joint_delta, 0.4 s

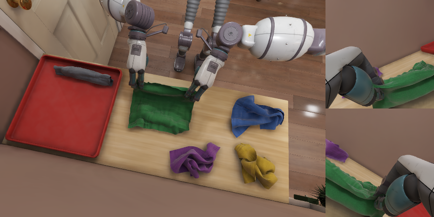R joints 39 52 -16 131 15 -64 48, 685 -293 90, 42 2 -91, 91 -3 42, 0, tips 20 50 153, 30 62 155, 5 59 153. L joints 106 34 -98 122 7 -70 103, 698 -87 90, 38 -30 -88, -90 10 -43, 0, tips 18 -52 153, 30 -62 155, 6 -63 154. Torso joints 399. Base. Camera 980 -177 765, -29 -1 -96, -14 99 3

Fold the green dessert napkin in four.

R594494467456603424459501t506534484i499476488m501491495 L532493520460636534459501t508465483i499524488m501511494
